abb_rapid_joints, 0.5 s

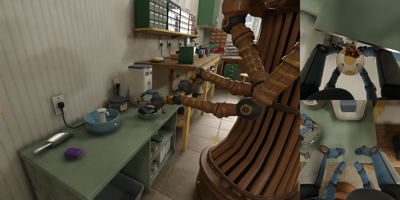R joints 89 -45 -20 143 8 -66 99, 324 -478 106, 46 -45 -77, -88 -13 -45, 48, tips 0 -34 179, 34 0 179, 0 34 179, -34 0 179. L joints -38 21 -29 69 -56 -28 40, 617 -436 108, 76 -61 -23, 15 51 -85, 65, tips 0 42 178, 41 0 178, 0 -42 178, -43 0 179. Torso joints 223. Camera 849 606 524, -25 -90 -35, -96 27 0
T_ROB_R: MoveAbsJ [88.7,-45.2,-19.8,142.9,8.3,-65.7,99.0], vmax, fine, tool0;
T_ROB_R: g_MoveTo 47.8;
T_ROB_R: Set_thumb [0.0,-33.8,178.8];
T_ROB_R: Set_index [33.7,0.0,178.9];
T_ROB_R: Set_middle [0.0,33.6,178.7];
T_ROB_R: Set_ring [-33.7,0.0,178.9];
T_ROB_L: MoveAbsJ [-38.1,21.1,-29.0,68.6,-56.1,-28.0,40.4], vmax, fine, tool0;
T_ROB_L: g_MoveTo 65.0;
T_ROB_L: Set_thumb [0.0,42.1,177.8];
T_ROB_L: Set_index [41.1,-0.1,178.0];
T_ROB_L: Set_middle [0.2,-42.5,178.4];
T_ROB_L: Set_ring [-43.4,0.2,178.5];
Set_torso [223.0];

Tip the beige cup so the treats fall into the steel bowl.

T_ROB_R: g_MoveTo 48.1;
T_ROB_R: Set_thumb [0.0,-34.2,178.7];
T_ROB_R: Set_index [34.1,0.0,179.0];
T_ROB_R: Set_middle [0.0,34.1,179.0];
T_ROB_R: Set_ring [-34.1,0.0,179.0];
T_ROB_L: MoveAbsJ [-38.4,19.8,-29.5,66.0,-87.0,-26.9,67.9], vmax, fine, tool0;
T_ROB_L: g_MoveTo 50.1;
T_ROB_L: Set_thumb [0.0,32.1,174.8];
T_ROB_L: Set_index [24.1,-0.1,172.0];
T_ROB_L: Set_middle [0.2,-24.5,172.4];
T_ROB_L: Set_ring [-24.4,0.2,172.5];
